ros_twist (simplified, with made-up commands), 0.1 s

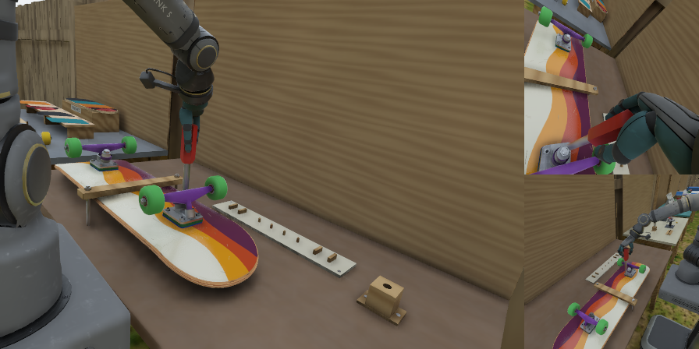R 407 154 234, -1 0 -100, 67 74 0, 37, tips 8 15 104, 19 64 105, 3 64 105. Base. Camera 33 -398 377, 72 64 -28, 68 -72 14

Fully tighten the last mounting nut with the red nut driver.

twist: {linear: {x: 0.000, y: 0.000, z: 0.000}, angular: {x: 0.00, y: 0.00, z: 0.00}}
gripper: {position: 0.039}
thumb: {thumb_x: 0.000, thumb_y: 0.000, thumb_z: 0.000}
index: {index_x: 0.000, index_y: 0.000, index_z: 0.000}
middle: {middle_x: 0.000, middle_y: 0.000, middle_z: 0.000}
cmd_vel: {linear: {x: 0.000, y: 0.000}, angular: {z: 0.00}}
